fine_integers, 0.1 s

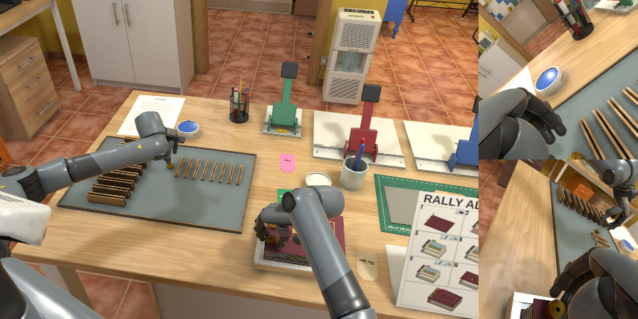R 568 -126 94, 0 -1 -100, 10 99 -1, 29, tips 17 24 124, 26 70 125, 6 70 124, -13 40 67. L 717 329 70, 0 2 -100, -91 -41 -1, 37, tips 17 -20 124, 26 -73 125, 6 -73 125, -13 -40 67. Base. Camera 12 -329 870, 66 37 -65, 50 -86 3
56763,-12573,9351,-1643,-31354,190,2934,1694,2387,12375,2558,6964,12488,560,6978,12431,-1309,4008,6659,71705,32876,6988,-26256,16890,243,3656,1687,-2007,12381,2589,-7292,12496,560,-7333,12479,-1310,-4014,6664,0,0,0

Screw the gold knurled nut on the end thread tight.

56863,-12538,9453,5970,-30816,-3,2758,1700,2591,12375,2549,6767,12487,560,6838,12434,-1321,4017,6604,71733,32915,6940,-26266,16897,246,3690,1695,-1993,12383,2609,-7246,12492,560,-7384,12496,-1316,-4013,6674,-3,0,5
